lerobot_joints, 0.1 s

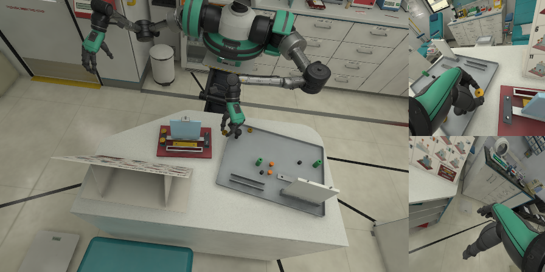R joints 4 59 41 110 60 -99 7, 399 -521 222, -1 0 -100, 98 -20 -1, 96, tips 15 -12 123, 21 106 124, 4 106 125, -13 107 122, -28 104 102. L joints 93 37 -96 116 45 -97 134, 504 87 114, 27 -19 -94, -66 -75 -3, 9, tips 15 -29 124, 15 -62 125, 6 -45 63, -10 -43 56, -22 -41 51. Torso joints 288. Base. Camera 1054 84 868, -55 -9 -83, -27 96 8
{"right_j1.pos": 4.2, "right_j2.pos": 59.2, "right_j3.pos": 41.0, "right_j4.pos": 110.4, "right_j5.pos": 60.0, "right_j6.pos": -98.6, "right_j7.pos": 7.0, "right_grip.pos": 100, "right_thumb_x.pos": 15.0, "right_thumb_y.pos": -12.1, "right_thumb_z.pos": 123.1, "right_index_x.pos": 21.1, "right_index_y.pos": 105.7, "right_index_z.pos": 124.2, "right_middle_x.pos": 4.0, "right_middle_y.pos": 106.3, "right_middle_z.pos": 125.3, "right_ring_x.pos": -12.5, "right_ring_y.pos": 106.7, "right_ring_z.pos": 121.6, "right_little_x.pos": -28.1, "right_little_y.pos": 104.4, "right_little_z.pos": 102.2, "left_j1.pos": 93.4, "left_j2.pos": 36.7, "left_j3.pos": -95.5, "left_j4.pos": 116.1, "left_j5.pos": 45.2, "left_j6.pos": -96.6, "left_j7.pos": 133.7, "left_grip.pos": 10, "left_thumb_x.pos": 15.4, "left_thumb_y.pos": -29.1, "left_thumb_z.pos": 124.5, "left_index_x.pos": 15.3, "left_index_y.pos": -62.1, "left_index_z.pos": 125.5, "left_middle_x.pos": 6.5, "left_middle_y.pos": -44.7, "left_middle_z.pos": 63.0, "left_ring_x.pos": -10.0, "left_ring_y.pos": -43.3, "left_ring_z.pos": 56.0, "left_little_x.pos": -22.2, "left_little_y.pos": -41.3, "left_little_z.pos": 51.3, "t1.pos": 288.3, "forward.pos": 0.0, "left.pos": 0.0, "turn_left.pos": 0.0}

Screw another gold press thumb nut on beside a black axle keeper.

{"right_j1.pos": 4.3, "right_j2.pos": 59.1, "right_j3.pos": 41.1, "right_j4.pos": 110.5, "right_j5.pos": 60.1, "right_j6.pos": -98.7, "right_j7.pos": 7.1, "right_grip.pos": 100, "right_thumb_x.pos": 14.9, "right_thumb_y.pos": -12.0, "right_thumb_z.pos": 123.1, "right_index_x.pos": 21.1, "right_index_y.pos": 105.6, "right_index_z.pos": 124.3, "right_middle_x.pos": 3.9, "right_middle_y.pos": 106.3, "right_middle_z.pos": 125.3, "right_ring_x.pos": -12.6, "right_ring_y.pos": 106.7, "right_ring_z.pos": 121.6, "right_little_x.pos": -28.2, "right_little_y.pos": 104.3, "right_little_z.pos": 102.2, "left_j1.pos": 91.6, "left_j2.pos": 25.9, "left_j3.pos": -95.1, "left_j4.pos": 110.7, "left_j5.pos": 45.7, "left_j6.pos": -102.4, "left_j7.pos": 141.8, "left_grip.pos": 0, "left_thumb_x.pos": 16.3, "left_thumb_y.pos": -41.1, "left_thumb_z.pos": 121.3, "left_index_x.pos": 16.7, "left_index_y.pos": -50.6, "left_index_z.pos": 122.4, "left_middle_x.pos": 6.4, "left_middle_y.pos": -44.8, "left_middle_z.pos": 63.4, "left_ring_x.pos": -10.1, "left_ring_y.pos": -43.4, "left_ring_z.pos": 55.8, "left_little_x.pos": -21.6, "left_little_y.pos": -41.5, "left_little_z.pos": 52.1, "t1.pos": 287.9, "forward.pos": -0.1, "left.pos": 0.0, "turn_left.pos": 0.0}
